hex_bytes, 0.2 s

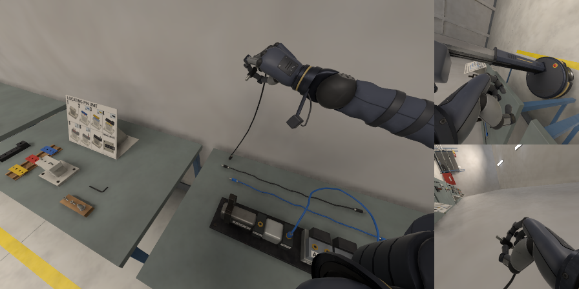R 98 179 478, -41 40 82, -70 -72 1, 2, tips 19 34 106, 19 58 108, 7 45 62, -10 43 56, -22 42 51. L -419 593 -11, 32 88 35, -74 0 68, 16, tips 17 -25 106, 17 -69 108, 6 -44 74, -10 -40 66, -22 -39 59. Base. Camera 745, 0 71 70, 100 0 0

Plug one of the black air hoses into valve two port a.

7F38C979E6FB86173DFFF8008008008008008008008008008008008008008008008448017EA7F682B804D55800800800800800800800800800800800800800800800800800800
